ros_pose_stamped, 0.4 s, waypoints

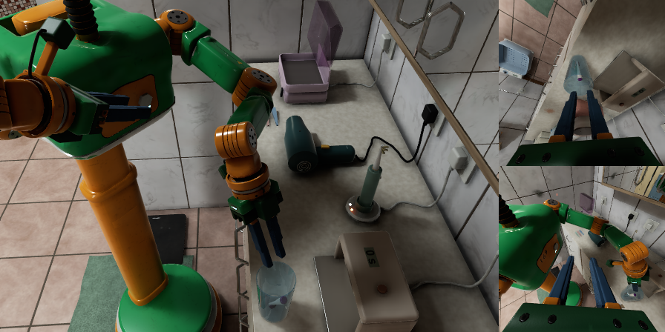R 274 -72 432, -23 79 -56, 97 19 -12, 30. L 488 7 169, 41 -6 -91, 15 99 0, 19. Camera 718 -309 779, -47 53 -71, 75 66 -1
right_pose: {position: {x: 0.2744, y: -0.0721, z: 0.4321}, orientation: {x: -0.582, y: -0.665, z: -0.252, w: 0.393}}
right_gripper: {position: 0.0305}
left_pose: {position: {x: 0.4878, y: 0.0068, z: 0.1689}, orientation: {x: 0.072, y: 0.975, z: -0.014, w: 0.211}}
left_gripper: {position: 0.0193}

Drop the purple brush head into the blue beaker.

right_pose: {position: {x: 0.2742, y: -0.0714, z: 0.4321}, orientation: {x: -0.583, y: -0.666, z: -0.252, w: 0.391}}
left_pose: {position: {x: 0.4588, y: 0.0201, z: 0.1851}, orientation: {x: 0.073, y: 0.975, z: -0.014, w: 0.208}}
left_gripper: {position: 0.0423}
